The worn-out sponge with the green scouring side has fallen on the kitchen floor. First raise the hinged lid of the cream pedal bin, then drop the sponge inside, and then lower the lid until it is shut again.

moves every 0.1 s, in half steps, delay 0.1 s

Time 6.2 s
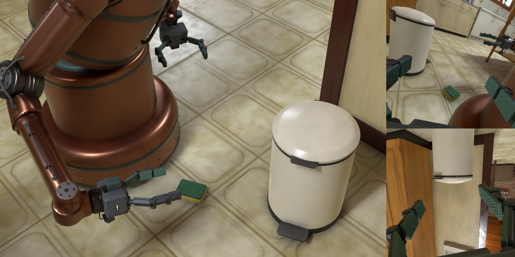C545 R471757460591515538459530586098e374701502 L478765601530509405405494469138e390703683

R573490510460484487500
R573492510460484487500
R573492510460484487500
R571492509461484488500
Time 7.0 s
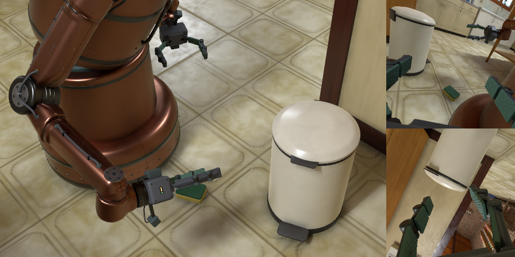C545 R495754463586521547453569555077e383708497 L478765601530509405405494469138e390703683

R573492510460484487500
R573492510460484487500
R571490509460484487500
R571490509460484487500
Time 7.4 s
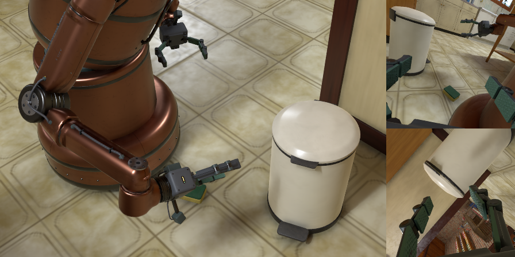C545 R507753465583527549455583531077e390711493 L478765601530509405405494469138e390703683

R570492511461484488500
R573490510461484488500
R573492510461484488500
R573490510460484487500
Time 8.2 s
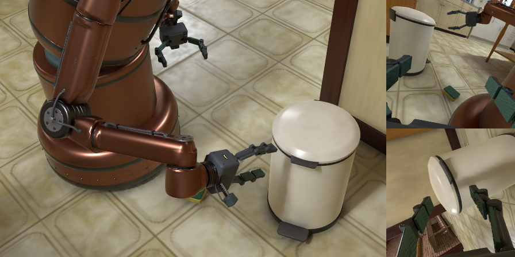C545 R533750468577539550467592480077e405716483 L478765601530509405405494469138e390703683

R571490509461484488500
R563492508465488490500
R551494509471490491500
R531496506482494496500
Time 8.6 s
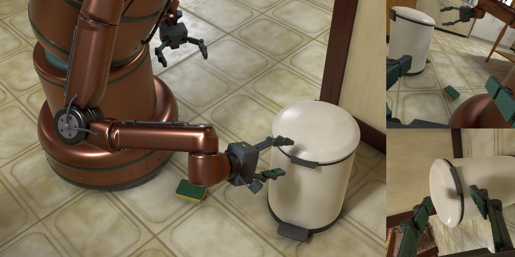C545 R544749470576545548476587457077e414718479 L478765601530509405405494469138e390703683

hold
R503498499
hold
hold
R519514511
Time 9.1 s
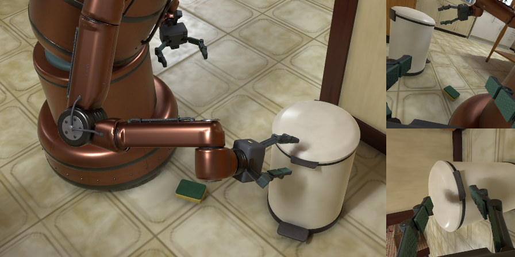C545 R547748470575546547478585451077e416718478 L478765601530509405405494469138e390703683

R539528521501502498500
R554538530
R553538528
R546530524
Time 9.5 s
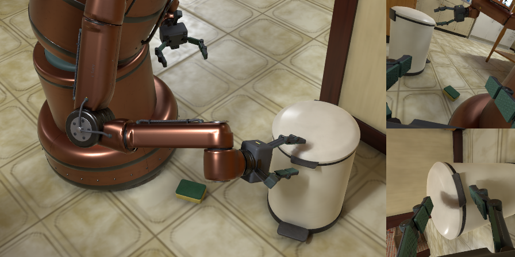C545 R554753474576545547479585452077e421720479 L478765601530510405405494469138e390703683

R533520518
R517500510
R506482505
R501468503
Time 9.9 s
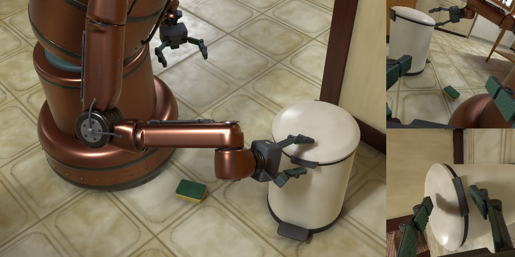C545 R559755476576545547479585452077e426723481 L478765601530510405405494469138e390703683

R500458500
R501448503e498496495
R503438508498500499500
R508424520
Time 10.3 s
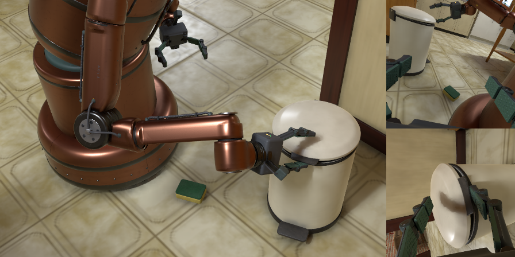C545 R559748477576546546478585452077e426722480 L478765601530509405405494469138e390703683

R514410531
R520394543500500500500
R522386551
R525386559497500501500e544498483
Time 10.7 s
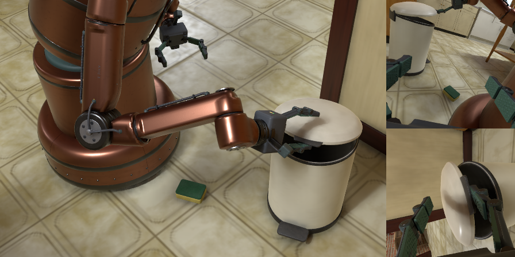C545 R561733482576547545477584451077e427721478 L478765601530509405405494469138e390703683

R528392567495498502500e556500485
R534404578492498503500e571504490
R539418590489500504500
R546432599489500504500
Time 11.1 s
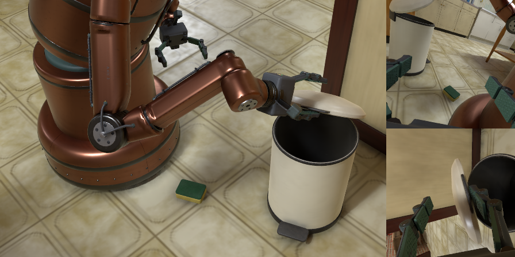C545 R567714493575550544476582447077e435720475 L478765601530509405405494469138e390703683

R549442606489500504500
R549452610489498504500
R550462613489498504500
R550474613488500506500
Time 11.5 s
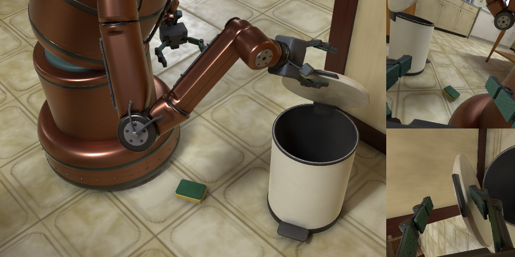C545 R575705512573555540474577442077e453721475 L478765601530509405405494469138e390703683

R549484610488500506500
R544494598489500504500
R537500584489500504500
R529506569
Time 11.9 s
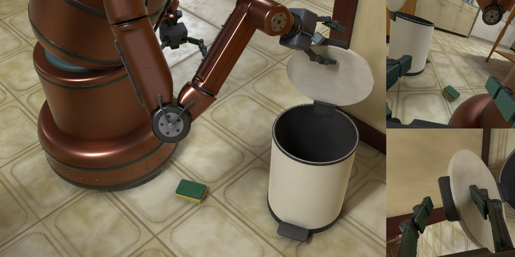C545 R583702530571560535471571436077e472721482 L478765601530509405405494469138e390703683

R523506553495500502500
R513506533
hold
hold
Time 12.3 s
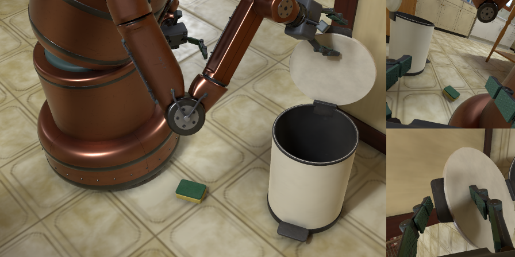C545 R587703539571563533470569434077e480721487 L478765601530509405405494469138e390703683

R500498500
hold
R500498500
hold
R499496497500500500540
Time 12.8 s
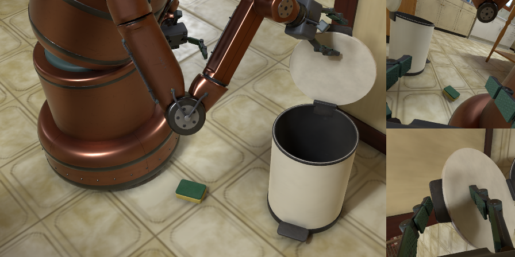C545 R587703539571562533470569434077e480721488 L478765601530509405405494469138e390703683

R493478486500500500540
R484458468500498500540
R467458440507496503540
R448476420514492507540e451494450
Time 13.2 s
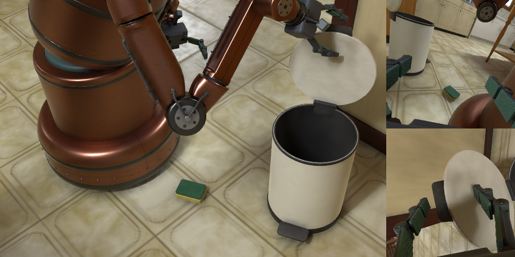C545 R586700537571562533470569434093e481720486 L478765601530509405405494469138e390703683

R432508406522488510533e413504450
R423532406526484510500
R420556417530484512500
R415572433532486513500
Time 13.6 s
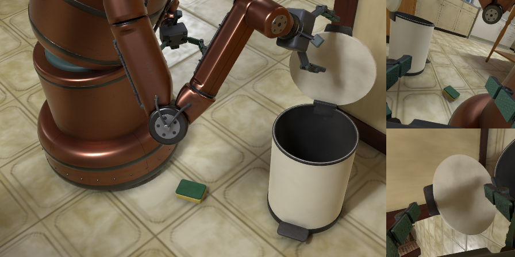C545 R576700522565561544471575440128e469720478 L478765602530509405405494469138e390703683

R412586452528494520500
R412594462524506525500
R413598474521514530500e397516531
R414602481520518532500e400516539
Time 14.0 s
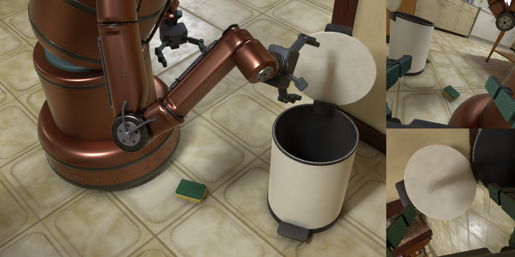C545 R561713512557558558465581453135e447722476 L478765601530510405405494469138e390703683

R414604485519518534500e405512541
R415606488518516533500e409506538
R416606491518516531500
R417606493518516531500
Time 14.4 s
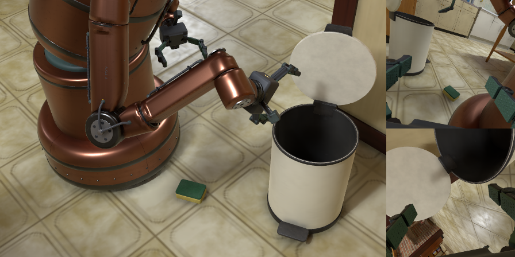C545 R546731509552561559446577467135e430725484 L478765601530510405405494469138e390703683

R418606496518516531500
R417606498518516531500
R416608500518516531500e436496545
R416608500518518531500
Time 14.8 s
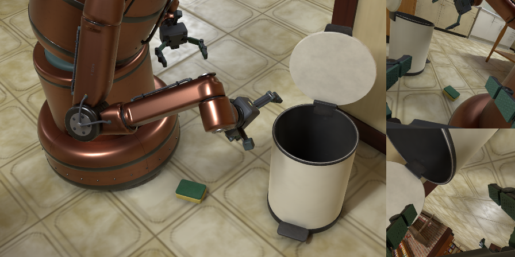C545 R532750508547563562430569482135e416724491 L478765601530510405405494469138e390703683

R418608501518518531500
R417606502518516531500
R417606502517516530500
R417606502517516530500
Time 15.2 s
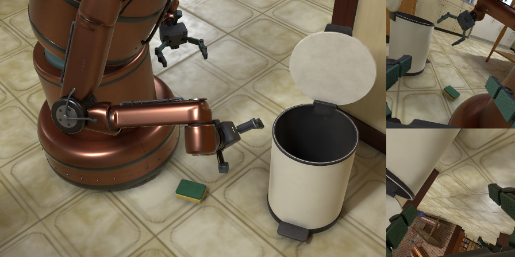C545 R517769508542564565417556498135e406723498 L478765601530509405405494469138e390703683

R418606501517516530500e475496528
R418606501518516531500e484498524
R416606500518516531500e491500520
R416606500518516531500
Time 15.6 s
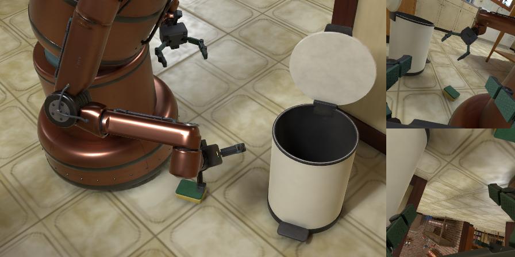C545 R503788508537563568409540512135e401722503 L478765601530510405405494469138e390703683

R418606501517516530500
R418606501517516530500
R418606501517516530500
R420604501517516530500
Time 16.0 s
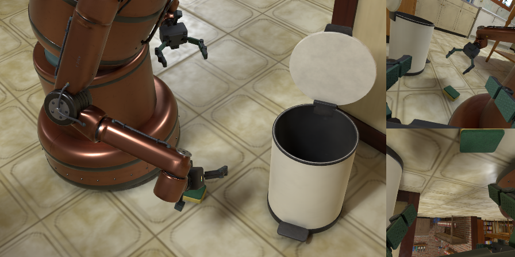C545 R488806509533561572406522525135e401722505 L478765601530510405405494469138e390703683

R429592500516514527500
R443574499511512523500
R465544499
R482520500501504507500
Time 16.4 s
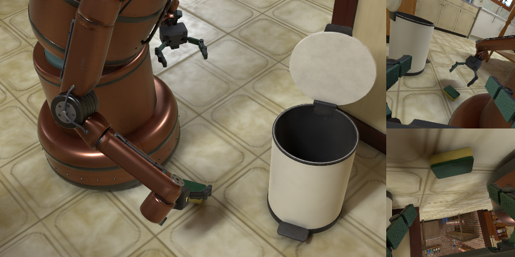C545 R476823509530558576406503535135e406724503 L478765601530510405405494469138e390703683

hold
hold
hold
R504514511
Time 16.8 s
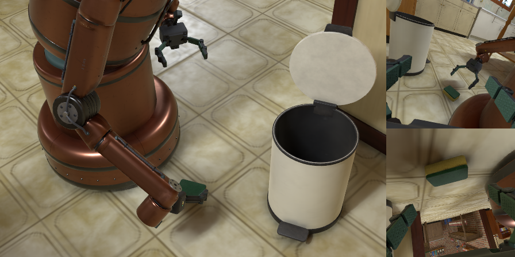C545 R474825509529559575407500536135e406724503 L478765601530509405405494469138e390703683

R508528521
R512546535500498500500
R512556539
R513558537
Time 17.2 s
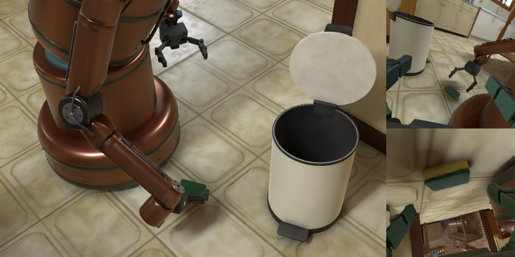C545 R475831513529559576407500536135e409726504 L478765601530509405405494469138e390703683

R510556531
R508550524
R507544519
R504528511
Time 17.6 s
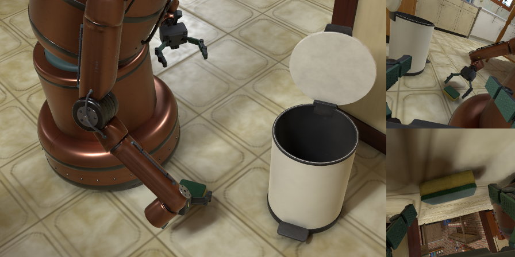C545 R477841519529558576407500535135e420730505 L478765601530510405405494469138e390703683

R500514504
hold
hold
hold
R500500500500500500460
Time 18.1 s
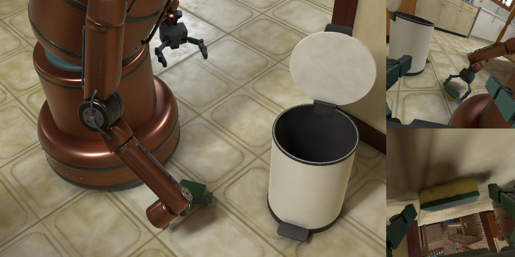C545 R477843519529559576407500535135e422730505 L478765601530509405405494469138e390703683

R500500500500500500460
R500500500500500500460
R500498500500500500460
R500498500500500500460
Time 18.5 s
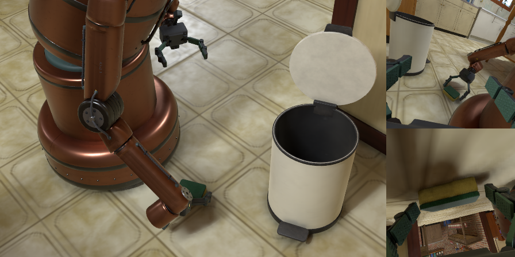C545 R477843519529559576407500535117e422730505 L478765601530509405405494469138e390703683

R500500500500500500461
R500500500
hold
hold
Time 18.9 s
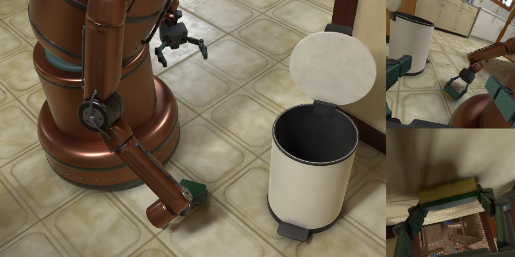C545 R477843519529559576407500535088e422730505 L478765601530509405405494469138e390703683

hold
hold
hold
R501486503
